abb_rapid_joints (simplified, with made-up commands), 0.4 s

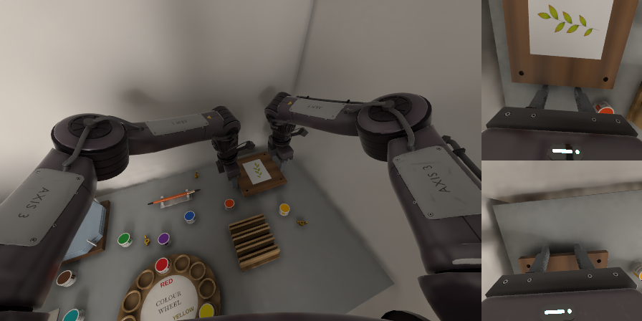R joints 96 13 -126 53 -67 21 25, 632 -191 36, 3 -8 -100, -95 -31 0, 50. L joints 91 4 -111 61 -67 12 77, 570 2 26, 2 -8 -100, -95 -30 0, 50. Torso joints 696. Base. Camera 137 -6 606, 67 -4 -74, -6 -100 0
T_ROB_R: MoveAbsJ [96.1,12.8,-126.1,52.5,-66.7,20.6,24.8], v10, fine, tool0;
T_ROB_R: g_MoveTo 49.7;
T_ROB_L: MoveAbsJ [91.0,4.1,-111.4,60.9,-66.8,11.9,76.8], v10, fine, tool0;
T_ROB_L: g_MoveTo 50.4;
Set_torso [696.2];
Set_base [0.0,0.0,0.0];

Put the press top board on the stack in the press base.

T_ROB_R: MoveAbsJ [95.9,12.4,-125.2,52.8,-66.8,20.7,25.4], v30, fine, tool0;
T_ROB_L: MoveAbsJ [90.6,1.6,-111.6,57.6,-67.0,12.7,76.4], v40, fine, tool0;
Set_base [0.0,-0.1,0.0];
